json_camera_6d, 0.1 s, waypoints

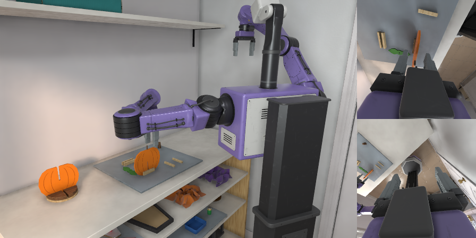R 368 -369 1487, 0 96 27, 94 -9 32, 94. L -128 109 1252, 0 96 27, 74 18 -64, 44. Base. Camera 599, 0 -96 -27
{"right": {"position": [0.368, -0.369, 1.487], "rotation": [-0.337, -0.254, 0.907, 0.942, -0.092, 0.324], "gripper": 0.094}, "left": {"position": [-0.128, 0.109, 1.252], "rotation": [0.667, -0.202, 0.717, 0.745, 0.178, -0.643], "gripper": 0.044}, "base": [0.000, 0.000, 0.000]}

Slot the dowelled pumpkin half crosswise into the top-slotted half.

{"right": {"position": [0.368, -0.368, 1.487], "rotation": [-0.337, -0.254, 0.907, 0.942, -0.091, 0.324], "gripper": 0.094}, "left": {"position": [-0.128, 0.111, 1.252], "rotation": [0.667, -0.204, 0.716, 0.745, 0.178, -0.643], "gripper": 0.044}, "base": [0.000, 0.000, 0.000]}
